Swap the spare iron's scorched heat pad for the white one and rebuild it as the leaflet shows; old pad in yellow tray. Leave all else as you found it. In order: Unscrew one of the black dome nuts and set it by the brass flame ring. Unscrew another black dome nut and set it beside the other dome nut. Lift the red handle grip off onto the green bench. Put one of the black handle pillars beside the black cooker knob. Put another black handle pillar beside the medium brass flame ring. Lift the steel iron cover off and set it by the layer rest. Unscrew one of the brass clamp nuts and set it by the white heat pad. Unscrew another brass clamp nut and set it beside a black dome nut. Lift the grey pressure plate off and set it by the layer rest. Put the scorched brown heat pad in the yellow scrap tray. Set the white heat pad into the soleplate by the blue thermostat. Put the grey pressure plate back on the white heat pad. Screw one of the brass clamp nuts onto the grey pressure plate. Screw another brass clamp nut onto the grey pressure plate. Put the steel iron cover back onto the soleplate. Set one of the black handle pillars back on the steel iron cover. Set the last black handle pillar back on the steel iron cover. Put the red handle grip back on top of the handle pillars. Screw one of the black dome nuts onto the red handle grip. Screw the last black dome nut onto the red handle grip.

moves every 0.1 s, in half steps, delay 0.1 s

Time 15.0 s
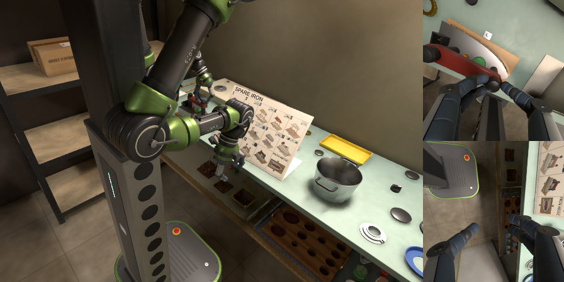C536 R525653417522595522567469568050t500466646i512532647m488532647e467574356 L496658560500600501581500441021t500521645i512483646m488482646e442597496

Lt500502501
L498498498t500498499i500501499m500502499
L498498498500494500500t500491496i500505497m500506497
L500500498500454500500t500485494i500510496m500511495
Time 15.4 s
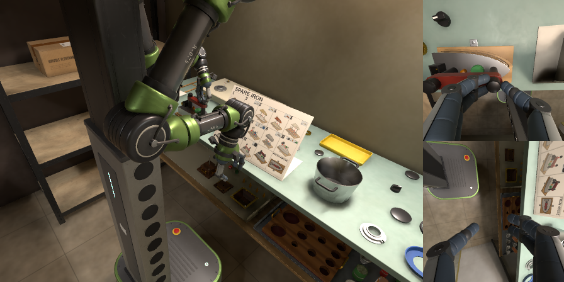C536 R525653417522595522567469568050t500466646i512532647m488532647e467574356 L496658560500600500560500420019t500521645i512485646m488485647e444596499

L500500500500410500500t500485494i500512496m500512495
L500498500500378500500t500491497i500508498m500509497
L500498500500366500500i500507498
L500498500500364500500
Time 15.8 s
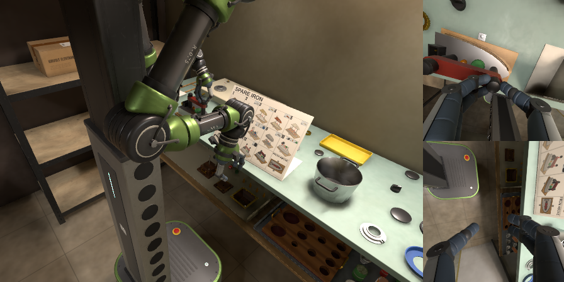C536 R525653417522595522567469568050t500466646i512532647m488532647e467574356 L496658560499600500592500461016t500519644i512486646m488486646e439598490

L500498500502364500500
L500498500502368500500
L500498502502374498500
L502496502502408496500t500490497i500508497
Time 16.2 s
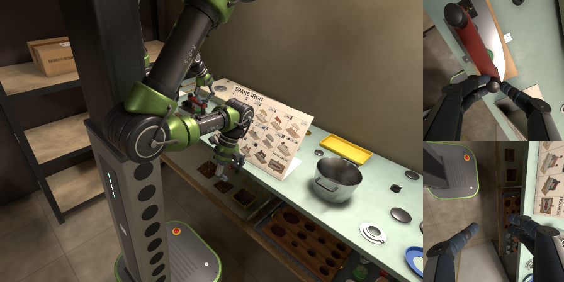C536 R525653417522595522567469568050t500466646i512532647m488532647e467574356 L496658560499600499592502540016t500519644i512486646m488486646e434598480

L502496502502450496500
Li500509497m500510496
Lt500488496i500510496m500512495
Lt500486495i500512496m500513495
